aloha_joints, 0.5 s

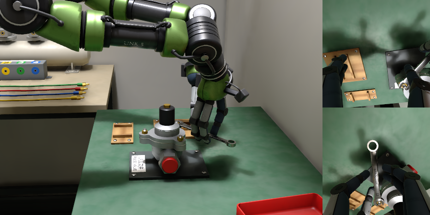R joints -6 7 77 34 -59 128, 532 -113 89, -7 5 -100, -68 -74 1, 28, tips 0 -23 145, 12 21 146, -12 22 147. L joints -18 17 63 40 -80 86, 523 7 90, 1 1 -100, -25 -97 -1, 126, tips 0 74 146, 12 -73 147, -12 -74 147. Torso joints 815. Base. Camera 366 -1021 457, 6 95 -32, 100 -6 0
[-0.316, 0.301, 1.100, 0.696, -1.391, 1.507, 1.00, 0.000, 0.074, 0.146, 0.012, -0.073, 0.147, -0.012, -0.074, 0.147, -0.100, 0.118, 1.338, 0.590, -1.024, 2.242, 0.22, 0.000, -0.023, 0.145, 0.012, 0.021, 0.146, -0.012, 0.022, 0.147, 0.815, 0.000, 0.000, 0.000]

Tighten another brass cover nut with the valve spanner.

[-0.324, 0.299, 1.104, 0.705, -1.397, 1.506, 1.00, 0.000, 0.094, 0.134, 0.012, -0.074, 0.147, -0.012, -0.073, 0.147, -0.096, 0.116, 1.335, 0.595, -1.021, 2.233, 0.22, 0.000, -0.024, 0.146, 0.012, 0.021, 0.147, -0.012, 0.022, 0.147, 0.816, 0.000, 0.000, 0.000]
